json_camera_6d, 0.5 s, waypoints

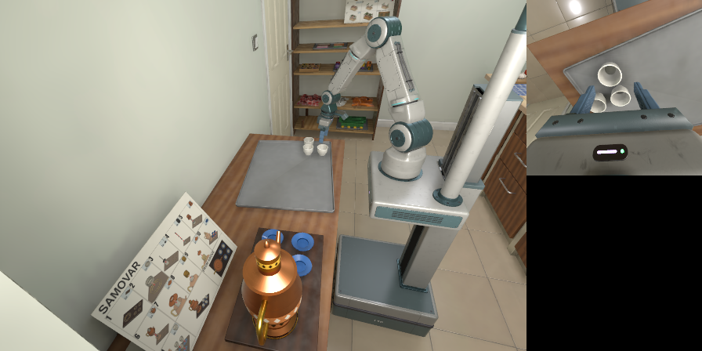R 321 -206 1384, -1 76 64, -45 57 -68, 71. Camera 827, -8 -79 -61
{"arm": {"position": [0.321, -0.206, 1.384], "rotation": [0.891, 0.299, -0.341, -0.453, 0.571, -0.684], "gripper": 0.071}}

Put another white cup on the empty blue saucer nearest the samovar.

{"arm": {"position": [0.325, -0.195, 1.404], "rotation": [0.888, 0.304, -0.344, -0.459, 0.572, -0.680], "gripper": 0.071}}
